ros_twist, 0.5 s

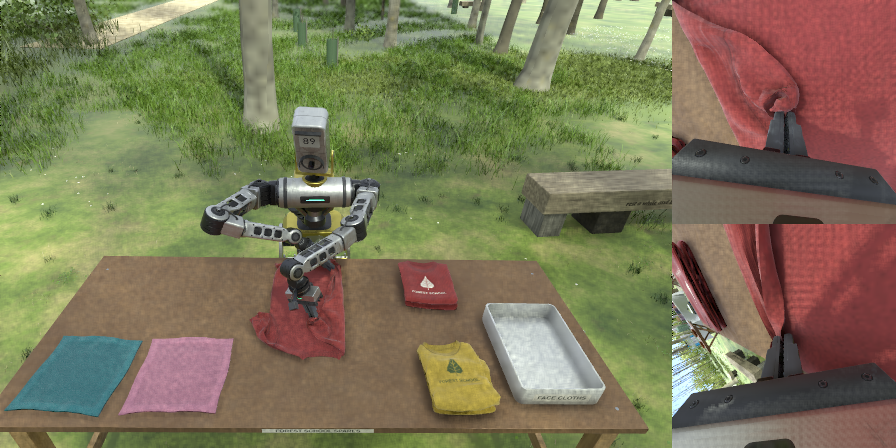R 270 56 762, 3 70 -71, -4 -71 -70, 3. L 529 -18 765, 1 31 -95, -48 -83 -28, 4. Base. Camera 1556 -31 1803, -84 7 -54, 7 100 2

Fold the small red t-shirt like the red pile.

right_twist: {linear: {x: -0.002, y: -0.018, z: 0.001}, angular: {x: 0.11, y: -0.01, z: 0.00}}
right_gripper: {position: 0.000}
left_twist: {linear: {x: 0.000, y: 0.000, z: 0.000}, angular: {x: 0.00, y: 0.00, z: 0.00}}
left_gripper: {position: 0.005}
cmd_vel: {linear: {x: 0.000, y: 0.000}, angular: {z: 0.000}}
